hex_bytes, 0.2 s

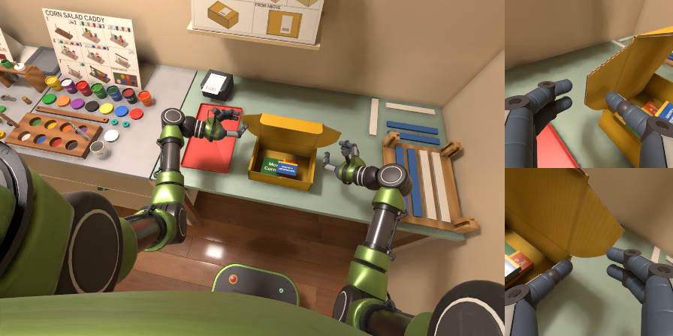R 285 723 442, -14 45 88, 85 -40 34, 40, tips 0 -28 145, 12 29 146, -12 29 146. L -46 715 563, 76 34 56, 59 0 -81, 40, tips 0 29 145, 12 -28 146, -12 -27 146. Base. Camera 891, 0 89 46, 100 0 0

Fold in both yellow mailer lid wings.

8118E18839598EF993ABE8007E280E800817801800817801800800800800800800AF7800800800800800800800800800800800800
